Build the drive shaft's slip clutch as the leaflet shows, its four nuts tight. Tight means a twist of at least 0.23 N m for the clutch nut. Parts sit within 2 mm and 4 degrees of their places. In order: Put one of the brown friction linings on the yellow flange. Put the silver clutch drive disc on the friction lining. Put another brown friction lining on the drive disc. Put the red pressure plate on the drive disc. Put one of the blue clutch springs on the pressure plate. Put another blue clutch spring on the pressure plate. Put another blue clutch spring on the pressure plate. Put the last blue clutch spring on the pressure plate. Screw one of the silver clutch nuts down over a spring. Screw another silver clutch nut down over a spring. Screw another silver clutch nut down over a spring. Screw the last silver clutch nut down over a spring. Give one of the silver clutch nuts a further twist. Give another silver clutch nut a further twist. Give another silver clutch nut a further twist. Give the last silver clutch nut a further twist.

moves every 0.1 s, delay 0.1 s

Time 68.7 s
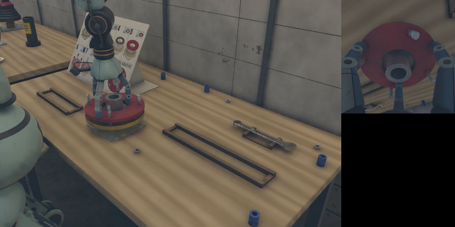C529 R454611476501600505528495596122t500423647i566538647m456528651e420469466

R502503501t500511500i491495499m504496498
Rt500512500i491495499m502498499
Rt500510501i498499500m502499500
Rt500514501i484491500m518490499
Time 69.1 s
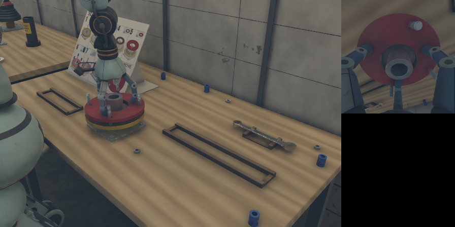C529 R456611476501600504529496596110t500434646i554531647m449530647e421470467

Rt500525500i470483497m533481494
Rt500533497i462478492m537478490
Rt500499500i510505500m486508501
Rt500484501i522513502m475514503
